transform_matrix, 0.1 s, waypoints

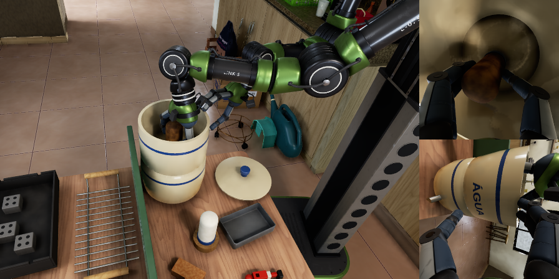R 547 58 246, 73 51 -46, 38 26 89, 96, tips 0 -57 146, 12 56 146, -12 56 146. L 651 137 227, 20 -20 -96, -64 71 -28, 42, tips 0 30 144, 12 -30 146, -12 -30 146. Base. Camera 640 787 806, -11 -74 -67, -99 5 10
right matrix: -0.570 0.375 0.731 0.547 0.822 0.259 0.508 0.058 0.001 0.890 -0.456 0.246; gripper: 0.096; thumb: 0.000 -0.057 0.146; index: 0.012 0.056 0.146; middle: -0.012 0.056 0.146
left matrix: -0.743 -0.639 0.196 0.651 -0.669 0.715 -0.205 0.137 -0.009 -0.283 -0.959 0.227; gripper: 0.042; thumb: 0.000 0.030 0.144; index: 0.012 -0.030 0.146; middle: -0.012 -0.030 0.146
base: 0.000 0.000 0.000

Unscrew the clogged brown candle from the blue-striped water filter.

right matrix: -0.559 0.422 0.714 0.544 0.829 0.277 0.486 0.056 0.007 0.863 -0.504 0.231; gripper: 0.082; thumb: 0.000 -0.057 0.145; index: 0.012 0.027 0.146; middle: -0.012 0.027 0.146
left matrix: 0.016 -0.961 0.276 0.651 -1.000 -0.015 0.003 0.135 0.001 -0.276 -0.961 0.229; gripper: 0.028; thumb: 0.000 -0.001 0.132; index: 0.012 -0.003 0.137; middle: -0.012 -0.003 0.138
